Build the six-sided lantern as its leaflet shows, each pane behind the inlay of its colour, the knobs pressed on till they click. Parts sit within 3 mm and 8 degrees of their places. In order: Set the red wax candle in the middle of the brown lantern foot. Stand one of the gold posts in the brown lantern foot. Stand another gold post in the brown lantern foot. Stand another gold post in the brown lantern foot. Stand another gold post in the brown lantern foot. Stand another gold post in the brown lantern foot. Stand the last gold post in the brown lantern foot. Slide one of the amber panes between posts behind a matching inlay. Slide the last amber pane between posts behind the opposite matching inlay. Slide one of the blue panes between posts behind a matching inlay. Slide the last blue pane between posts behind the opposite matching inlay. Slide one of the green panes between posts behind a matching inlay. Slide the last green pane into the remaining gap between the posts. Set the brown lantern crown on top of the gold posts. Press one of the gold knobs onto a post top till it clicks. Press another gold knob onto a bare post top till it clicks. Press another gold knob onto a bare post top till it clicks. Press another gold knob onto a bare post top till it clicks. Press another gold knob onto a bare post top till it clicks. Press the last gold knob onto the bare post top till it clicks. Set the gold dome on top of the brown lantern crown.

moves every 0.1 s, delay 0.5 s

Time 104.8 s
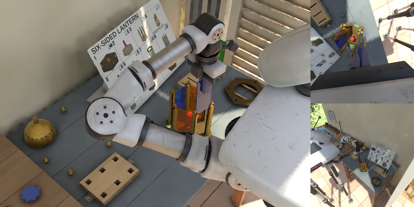C546 R537715469505600503560499420002e470676408

R501545501499500501500
R500549499
R501548500
R501539500
R500528500
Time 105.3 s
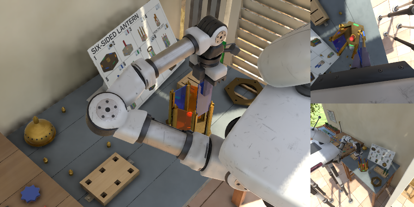C546 R538722470501600500560500420002e470677411

R500519500
R500513500
R500506500
hold
hold
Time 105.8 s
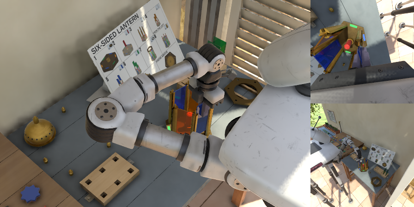C546 R538745469500600499560499420002e468686413

R500501500500500500519
hold
hold
hold
hold
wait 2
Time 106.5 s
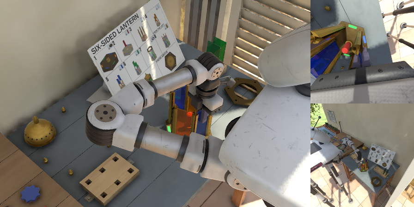C546 R538750469500600499560499420002e468688413

hold
hold
hold
R500488500
R500475500
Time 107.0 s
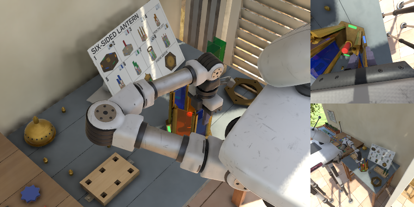C546 R538750469500600499560499420021e468688413

R500467500
R500466501500501500500
R499470508500505500500
R499476517500509500500
R499483530499513500500
R500488541499517500500
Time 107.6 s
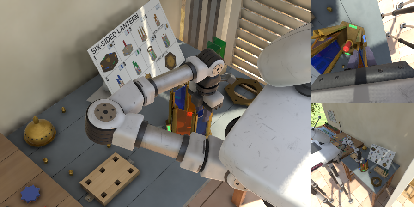C546 R538741469500600499560499420021e469683413

R501493546500518500500
R502495546501518500500
R503497546501518500500
R505498547501519500500
R506500547501519500500
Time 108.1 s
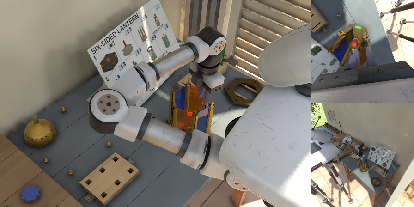C546 R538730479501600499547499412021e472680421

R508501546500518500500
R509502546501518500500
R510503546501518500500
R511504546501518501500
R512505545501518501500
